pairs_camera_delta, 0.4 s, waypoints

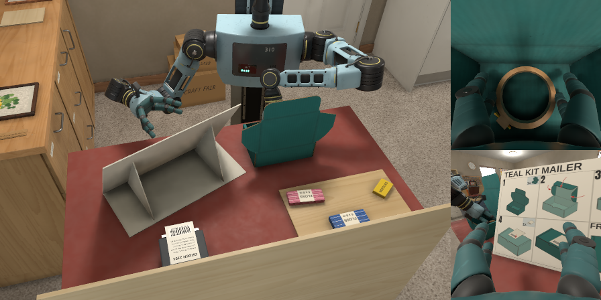R -195 -101 1252, 81 47 -36, -59 62 -52, 112, tips 19 -66 131, 19 66 131, -19 66 131, -19 -66 131. L 182 -22 1319, 14 97 21, -97 18 -16, 112, tips 19 66 131, 19 -66 131, -19 -57 132, -19 57 132. Base. Camera 975, 0 -69 -72

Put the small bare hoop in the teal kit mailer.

R: position x=+0 y=+0 z=+0 rotation rx=-0.1 ry=+0.0 rz=+0.0 | L: position x=+0 y=+5 z=+6 rotation rx=+0.0 ry=+0.0 rz=+0.1 middle middle_x=+0 middle_y=+5 middle_z=+1 ring ring_x=+0 ring_y=-5 ring_z=+1 | base forward=+0 left=+0 turn_left=+0.0
